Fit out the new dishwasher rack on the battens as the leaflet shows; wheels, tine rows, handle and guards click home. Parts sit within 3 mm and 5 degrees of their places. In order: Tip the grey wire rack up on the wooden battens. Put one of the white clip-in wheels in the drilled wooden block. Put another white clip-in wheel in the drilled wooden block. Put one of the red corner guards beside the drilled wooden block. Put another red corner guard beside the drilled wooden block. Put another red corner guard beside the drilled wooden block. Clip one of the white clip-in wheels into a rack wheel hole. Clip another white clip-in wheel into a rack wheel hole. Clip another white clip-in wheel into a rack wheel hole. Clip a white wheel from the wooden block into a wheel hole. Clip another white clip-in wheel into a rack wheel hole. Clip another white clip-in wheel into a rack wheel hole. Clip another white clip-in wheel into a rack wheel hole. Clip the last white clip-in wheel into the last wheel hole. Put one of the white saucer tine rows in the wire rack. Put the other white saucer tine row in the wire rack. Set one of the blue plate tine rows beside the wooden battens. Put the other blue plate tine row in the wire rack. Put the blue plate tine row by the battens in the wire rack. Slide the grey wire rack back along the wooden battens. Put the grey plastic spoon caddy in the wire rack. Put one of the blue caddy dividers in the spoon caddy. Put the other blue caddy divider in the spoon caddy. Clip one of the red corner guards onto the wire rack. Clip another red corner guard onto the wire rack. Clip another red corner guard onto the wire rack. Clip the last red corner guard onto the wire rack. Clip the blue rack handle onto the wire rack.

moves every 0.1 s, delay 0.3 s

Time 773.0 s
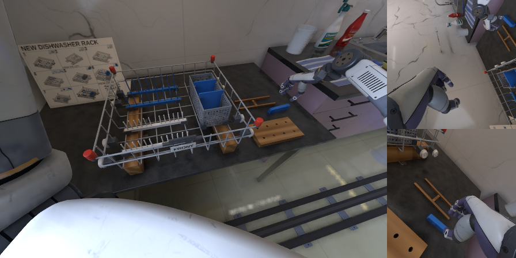C551 R614602382500600499456500590036t515521624i521573625m504572625r487573621l472575609e617554281 L534488329446551567425506434020t515478624i515429626m507456574r490460566l479461560e461476291

hold
R500502500
R500500500
hold
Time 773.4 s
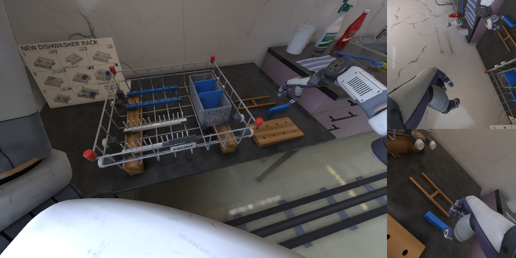C551 R615608384500600499458501591036t515521624i521573625m504572625r487573621l472575609e613557284 L534488329446551567425506434020t515478624i515429626m507456574r490460566l479461560e461477291

hold
R500504500
R500508500
R500514500501500501500
R501517501
R501519501e497505501
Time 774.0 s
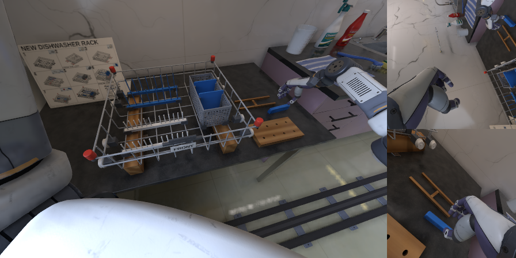C551 R615609384500600499458501591036t515521624i521573625m504572625r487573621l472575609e613558284 L534488329446551567425506434020t515478624i515429626m507456574r490460566l479461560e461477291

R500517501e496506502
R500514500e498505501
R499513500e497507500
R500509500e498505499
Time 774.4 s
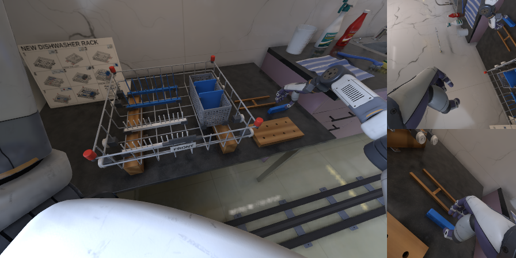C551 R615616384499600500458500591036t515521624i521573625m504572625r487573621l472575609e612561284 L534488329446551567425506434020t515478624i515429626m507456574r490460566l479461560e461476291

R500506500
R501503500
hold
hold
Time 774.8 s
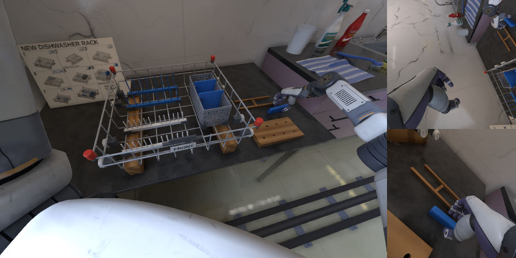C551 R615622384499600500458499591036t515521624i521573625m504572625r487573621l472575609e611564285 L534488329446551567425506434020t515478624i515429626m507456574r490460566l479461560e461476291

Rt500504500i500495500m500495500r500495500l500495500
hold
Ri500495500m500495500r500495500l500495500
Rt500503500i500495500m500495500r500495500l500495500
Ri500495500m500495500r500495500l500495500
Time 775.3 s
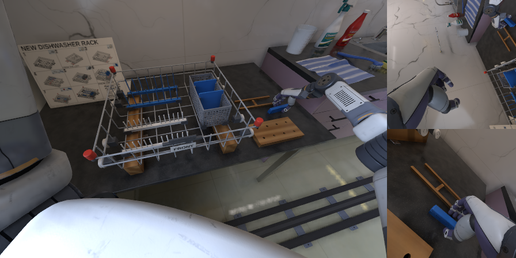C551 R615622384499600500458499591036t515521624i521572625m504572625r487573621l472575609e611564285 L534488329446551567425506434020t515478624i515429626m507456574r490460566l479461560e461477291

Rt500503500i500495500m500495500r500495500l500495500
Rt500503500i500495500m500495500r500495500l500495500
Rt500503500i500495500m500495500r500495500l500495500
Rt500503500i500495500m500495500r500495500l500495500
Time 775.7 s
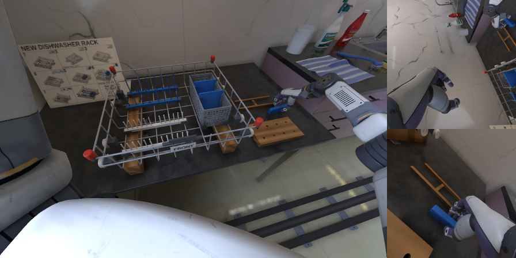C551 R615622384499600500458499591023t515526624i521565625m504564625r487565622l472567609e611564285 L534488329446551567425506434020t515478624i515429626m507456574r490460566l479461560e461477291

Rt500499500i500499500m500495500r500495500l501495500
Ri500501500m500497500r500495500l501495500
Rt500508498i500496498m500499499r500496500l500496500
Rt501516496i500492497m500499498r500497500
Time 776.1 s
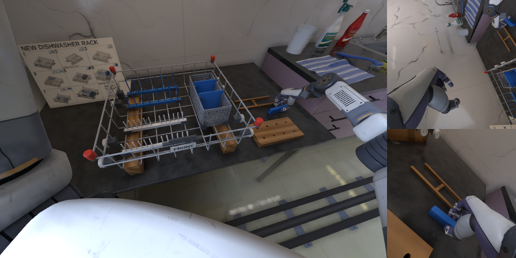C551 R615622384499600500458499591016t515528624i521560626m504559625r487559622l472561609e611564285 L534488329446551567425506434020t515478624i515429626m507456574r490460566l479461560e461477291

Rt502521494i499489497m500497498
Rr501497499
Ri499489496m501496498r501496498
Rt501517495
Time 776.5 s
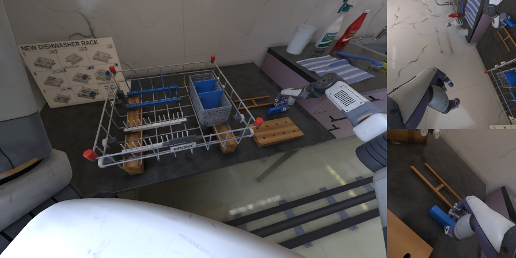C551 R615622384500600500458500591014t515529624i521559625m504557625r487554622l472555609e611564285 L534488329446551567425506434020t515478624i515429626m507456574r490460566l479461560e461477291

hold
hold
R499496500 L495505501498500498500
R499491500 L489511503495500496500
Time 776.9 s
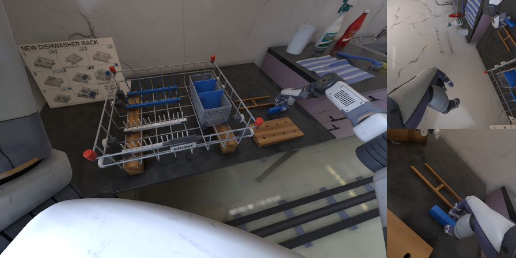C551 R615622384499600500458499591013t516530624i521559625m504557625r488554622l472555609e611564285 L534488329446551567425506434020t515478624i515429626m507456574r490460566l479461560e461477291

R499481500 L479519505492500493500
R496473498 L472526506489500491500
R489467493 L467531508487500490500
R481465488500501500500 L465533508486499489500e455518523
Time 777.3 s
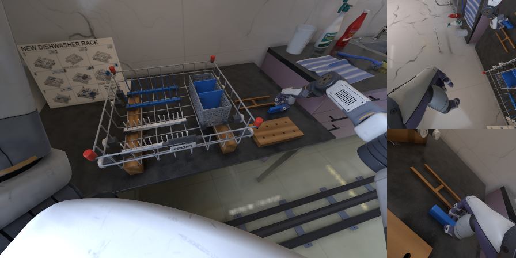C551 R615621384499600500458499591013t516530624i521559625m505557625r488554622l472555609e611563285 L532490329447555565425506434020t515478624i515429626m507456574r490460566l479461560e458477293

R472467482 L465534508485499488500e453521521
R465470477t500518494m500497499r500498499 L465534508485499488500
R461471476e516479480 L465534509485500488500
R460471476e512477483 L465534509485500489500
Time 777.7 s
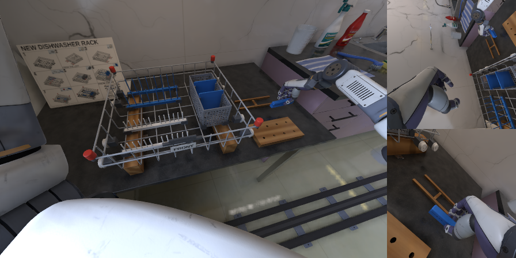C551 R611608382500600501458499591013t516530624i521559625m505557625r488554622l472555609e618557279 L519503331457573553426505433020t515478624i515429626m507456574r490460566l479461560e441483303

R460471475499501501500e509480486 L464534509485499489500
R461472475 L465534509486499488500
R461471476500501500500 L465535508486500488500
R461472476 L465535509486500489500
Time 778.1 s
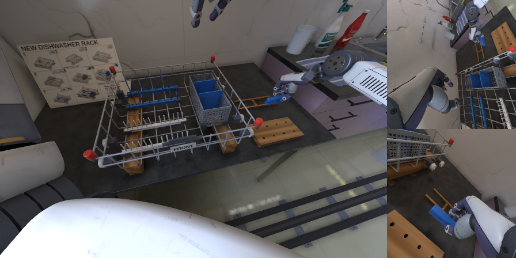C551 R595595372500600501459499591013t516530624i521559625m504557625r487554622l472555609e625548270 L504519334471589535427503432020t515478624i515429626m507456574r490460566l479461560e420496311

R461471475 L466533509486500489500
R461471475499501501500e498481498 L469530508487500490500
R462471476e495479501 L477523505490500493500
R461472476e494480502 L486515503494500495500
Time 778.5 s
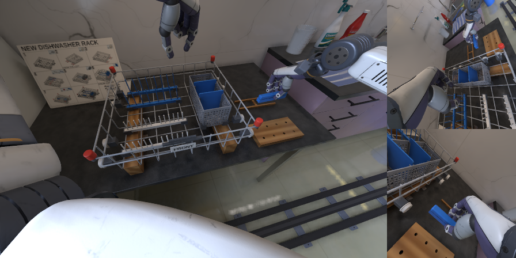C551 R578583361500600501460499592013t516530624i521559625m504557625r487554622l472555609e627541266 L490535337488598516428502431020t515478624i515429626m507456574r490460566l479461560e399515312

R461476475 L494507502
R459480474500501500500t499517495r501497499
R458488473 L500500500
R456494472
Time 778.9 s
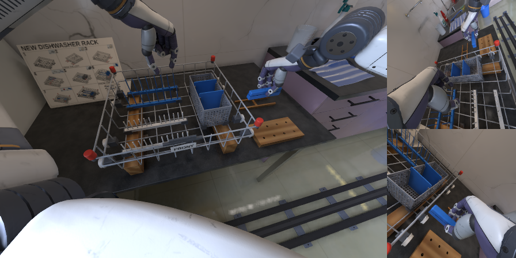C551 R562570350500600501461499592013t516530624i521559625m504557625r487554622l472555609e626533266 L480545339500600501428500431020t515478624i515429626m507456574r490460566l479461560e387528307

R455498472e485484512
R454499472499501500500e482482514
R454500471e478483517
R454500472e475483518
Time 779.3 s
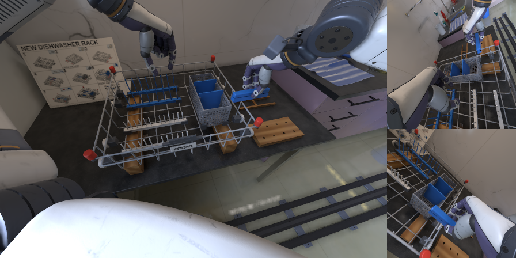C551 R546565340500600501462499593013t515530624i521559625m504557625r488555622l472555609e622526269 L479545339500600500428500431020t515478624i515429626m507456574r490460566l479461560e386528306

R455500472500501501500e472483518
R455500471e467482518
R455500471e463480517
R455500472
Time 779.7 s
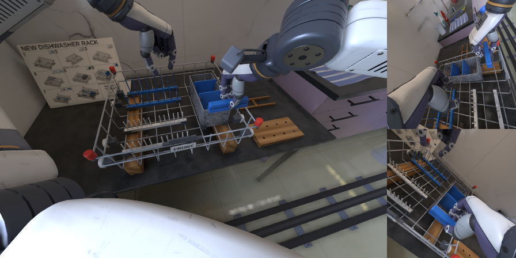C551 R523564326500600500463500593013t515530624i521559625m504557625r488555622l472555609e612519276 L479545339500600501428500431020t515478624i515429626m507456574r490460566l479461560e386528306

R458502474
R463504477499501500500
R475507484
R487510492
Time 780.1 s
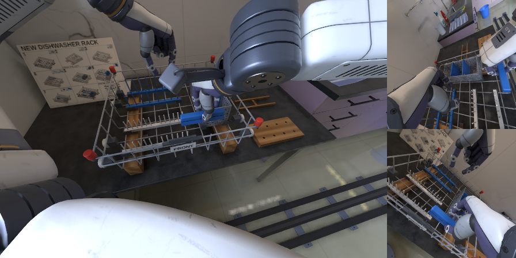C551 R504564313499600500464499593013t515530624i521559625m504557625r488555622l472555609e597510284 L479545339500600500428500431020t515478624i515429626m507456574r490460566l479461560e386528306

R495510497
R499508499
hold
hold
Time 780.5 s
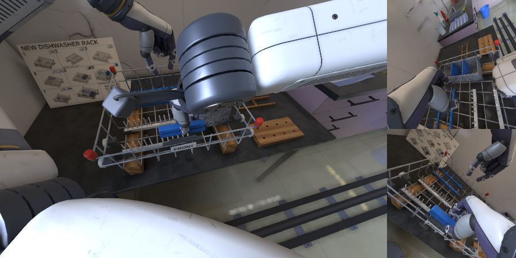C551 R493567306500600500465500594013t515530624i521559625m504557625r488555622l472555609e585507288 L479545339500600501428500431020t515478624i515429626m507456574r490460566l479461560e387528306

hold
hold
hold
R500501500
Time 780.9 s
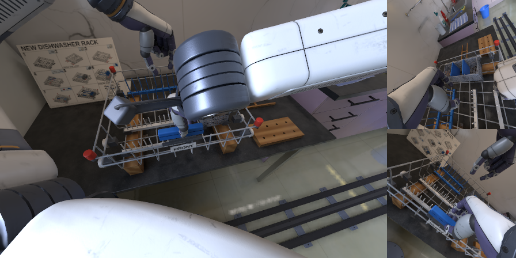C551 R492569306499600500465500594013t515530624i521559625m504557625r488555622l472555609e584508289 L479545339500600501428500431020t515478624i515429626m507456574r490460566l479461560e386528306

R500503501499500499500
R500504501498499497500
R500505500498499497500
R499506500499499498500
R500506500499500499500
R500506500
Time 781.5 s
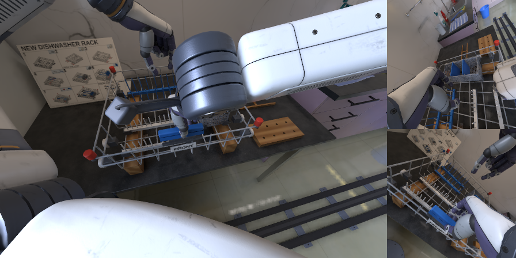C551 R492570306501600498464502593013t515530624i521559625m504557625r488555622l472555609e583508290 L479545339500600501428500431020t515478624i515429626m507456574r490460566l479461560e386528306

R500507500
R500508500
R500508500
R500506500
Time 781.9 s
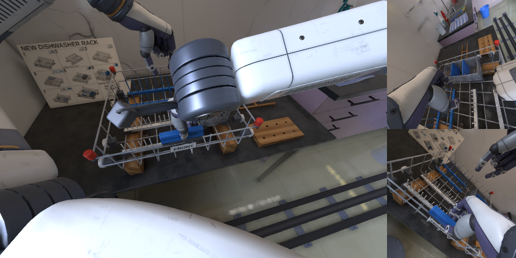C551 R492572306503600497464504593013t515530624i521559625m504557625r488555622l472555609e582509291 L479545339500600501428500431020t515478624i515429626m507456574r490460566l479461560e386528306

R500504500
Rt500518494i500490497m500498499r500496498
R500503500
hold
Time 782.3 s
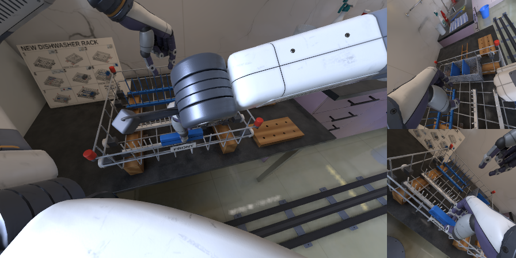C551 R492576306503600497464504593013t515530624i521558625m504557625r488554622l472555609e582511292 L479545339500600501428500431020t515478624i515429626m507456574r490460566l479461560e386528306

hold
Rt502532487i499483493m500494498r501495498
R500502500t506547473i498474487m500489495r501493497
R500503500t507551468i497472485m500488494r501492496e499497499
R500504500t507552467i497470484m501487494l500498500
R500506500
R500508500 L500501501499500500500
R500511500m500486494
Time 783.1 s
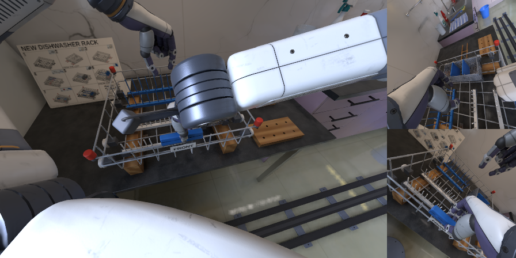C551 R492576306503600497464504593011t515531624i522558625m503556625r487554621l472555609e581510291 L479545339500600501428500431020t515478624i515429626m507456574r490460566l479461560e386528307

R500514500
R500517500t508551467i498470484m501485492r501494497
R500520500
R500521500 L499501503
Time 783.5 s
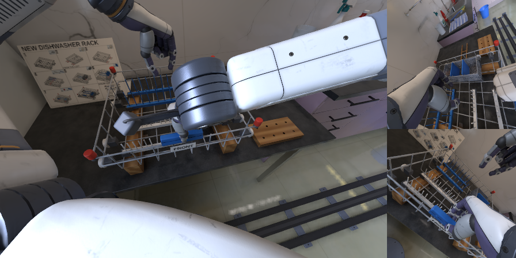C551 R492576306503600498464503593011t515531624i521557625m504556625r487554621l472553609e581510292 L479546339500600500428500431020t515478624i515429626m507456574r490460566l479461560e386528307

hold
R500520499
R500519499
R500513499
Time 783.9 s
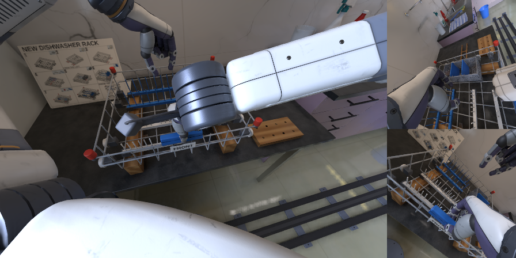C551 R492577307502600498464502593011t516530624i521556625m509555624r488553620l472553609e581511293 L479546339500600500428500431020t515478624i515429626m507456574r490460566l479461560e386529307

R500507499
R499501499
R499497499
R499495499
R499494499
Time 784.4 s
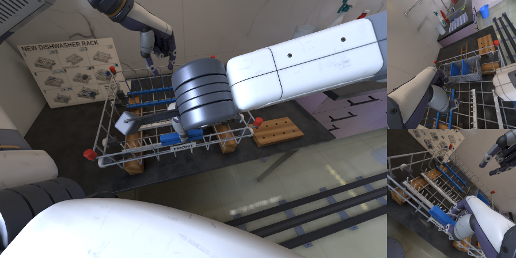C551 R492577306503600497464504593011t516529624i521556625m509555624r488553620l472553609e581511292 L479545339500600500428500431020t515478624i515429626m507456574r490460566l479461560e386528307

R499494499
hold
hold
hold
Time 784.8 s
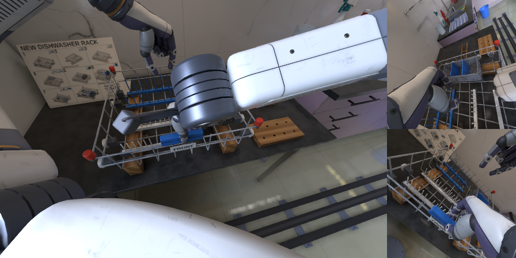C551 R492576306503600496464504593011t517530624i521557625m509556625r488553621l472553609e582510291 L479545339500600500428500431020t515478624i515429626m507456574r490460566l479461560e386528306

R500499499t504544477i498477489m496488494r501496498
R500501499t501516495i499492497m498496498r500499499
Rt500499500i500501500m501501500r500501500l500501500
Rt500497500i499503500m503503500r500503500l500504500
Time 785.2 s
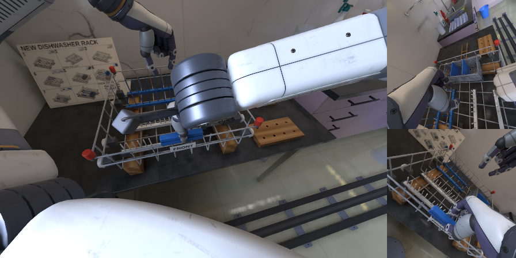C551 R492576306503600497464504593011t517530624i521557625m509556625r488553621l472553609e582510291 L479545339500600500428500431020t515478624i515429626m507456574r490460566l479461560e386528306

Rt500496500i500505500m503505500r500505500l500506500
Rt499494500i500510500m500510500r500511500l500513500
Rt499496500m498509500r500512501l500513500
Rt499500500i499506500m496506500
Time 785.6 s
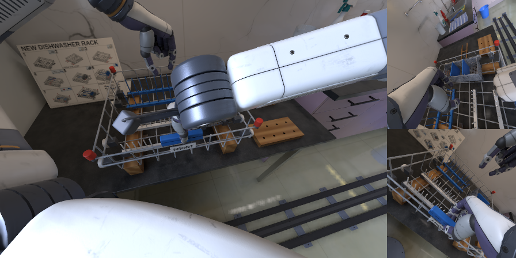C551 R492576306503600497464504593016t517527624i521559625m509558625r488555621l472554609e582510291 L479545339500600500428500431020t515478624i515429626m507456574r490460566l479461560e386528306

Rl501505500
R500501500m497501500
Rr500501500
R500501500t500501500
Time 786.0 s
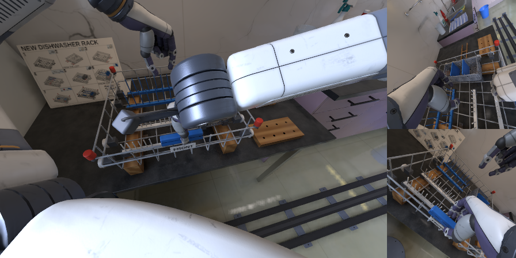C551 R492576306503600497464504593030t516523624i521568625m506568625r488568621l472569609e582510291 L479545339500600500428500431020t515478624i515429626m507456574r490460566l479461560e386528306

hold
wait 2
R500498500
R500494500
R500487500
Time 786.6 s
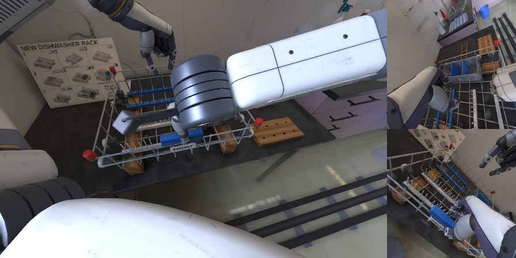C551 R492576306503600497464504593028t516525624i521569625m504568625r488569622l473570609e581510292 L479545339500600500428500431020t515478624i515429626m507456574r490460566l479461560e386528306

R500480500t499494500i500506500m500506500r500507500l500507500
R501473500t499489500i500511500m500511500r500511500l500512500e504487490
R503467499l500510500
R510466497t500494500
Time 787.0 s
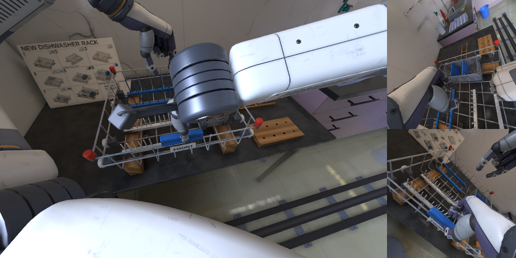C551 R492572306503600497464504593029t516525624i521569625m504569625r488569622l473571609e582509291 L479545339500600500428500431020t515478624i515429626m507456574r490460566l479461560e386528306

R518468495
R525473493
R528480491
R523487493
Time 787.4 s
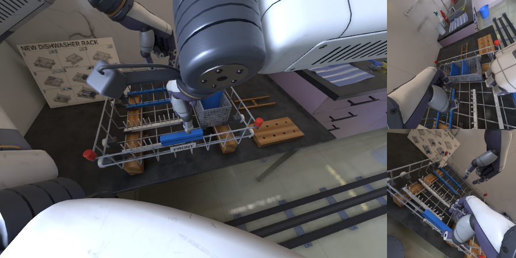C551 R495559305503600497464504593049t515515624i521579625m504579625r488580622l473582609e585504286 L479545339500600500428500431020t515478624i515429626m507456574r490460566l479461560e387528307

R516492496
R507496498
hold
hold
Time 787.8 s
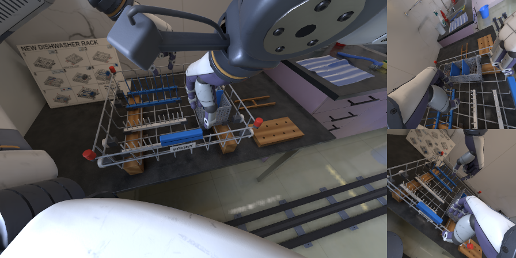C551 R505551302503600497464504593050t515514624i521580625m504579625r488580622l473582609e596503279 L479545339500600500428500431020t515478624i515429626m507456574r490460566l479461560e386528307

hold
hold
hold
hold
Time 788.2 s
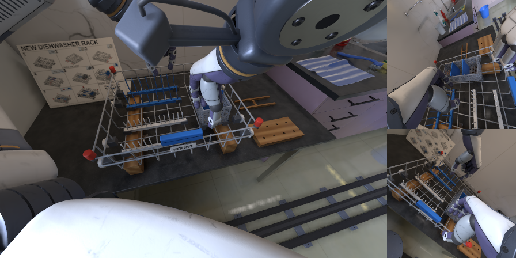C551 R506550302503600497464504593050t515514624i521580625m504579625r488580622l473582609e598504278 L479545339500600500428500431020t515478624i515429626m507456574r490460566l479461560e386528306

hold
hold
hold
hold
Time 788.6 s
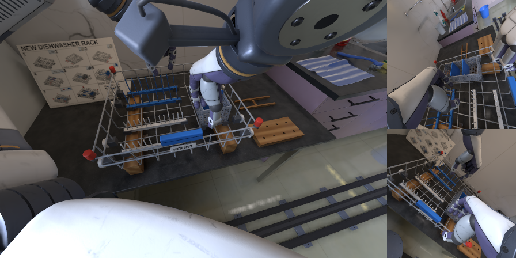C551 R506550302503600497464504593050t515514624i521580625m504579625r488580622l473582609e598504278 L479545339500600500428500431020t515478624i515429626m507456574r490460566l479461560e386528306

hold
hold
hold
hold
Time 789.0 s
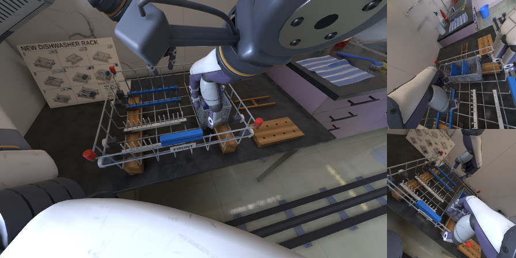C551 R506550302503600497464504593050t515514624i521580625m504579625r488580622l473582609e598504278 L479545339500600500428500431020t515478624i515429626m507456574r490460566l479461560e386528306

done
